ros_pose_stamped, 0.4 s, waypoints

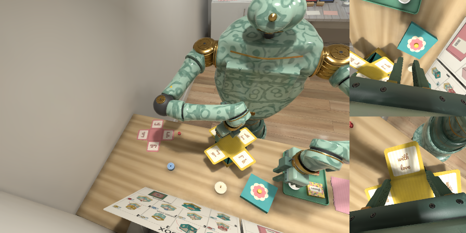R 339 -89 116, -14 -16 -98, -73 68 0, 79. L 489 118 162, 1 -30 -95, 100 0 1, 22. Base. Camera 804 -59 859, -54 -31 -78, -33 93 -14
right_pose: {position: {x: 0.3387, y: -0.0893, z: 0.1156}, orientation: {x: 0.398, y: -0.911, z: 0.044, w: 0.098}}
right_gripper: {position: 0.0791}
left_pose: {position: {x: 0.4887, y: 0.1181, z: 0.1615}, orientation: {x: 0.698, y: 0.700, z: -0.105, w: 0.109}}
left_gripper: {position: 0.0218}
base: {forward: 0.0000, left: 0.0000, turn_left: 0.000}

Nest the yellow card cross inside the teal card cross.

right_pose: {position: {x: 0.3661, y: -0.0606, z: 0.1109}, orientation: {x: 0.401, y: -0.916, z: 0.002, w: -0.002}}
right_gripper: {position: 0.0239}
left_pose: {position: {x: 0.4887, y: 0.1179, z: 0.1616}, orientation: {x: 0.698, y: 0.700, z: -0.105, w: 0.109}}
base: {forward: -0.0001, left: 0.0000, turn_left: 0.000}
